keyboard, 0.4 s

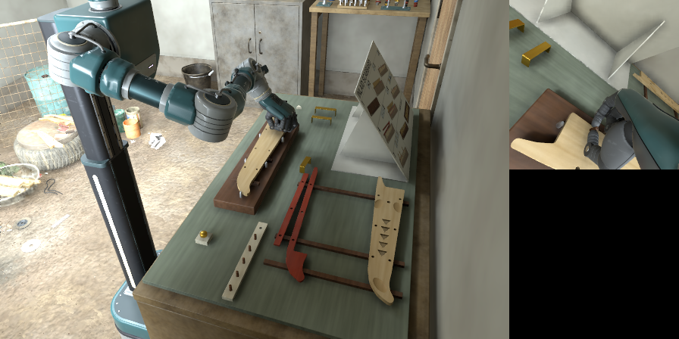R 60 645 1080, 0 100 1, 94 1 -34, 0, tips 18 35 106, 19 55 108, 6 44 65, -10 42 58, -22 41 53. Base. Camera 700, -3 59 81, 100 4 0

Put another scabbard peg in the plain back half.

> z5 thumb 0 -2 0 index -1 5 0 middle 0 -1 6 ring 0 -1 5 little -1 0 2
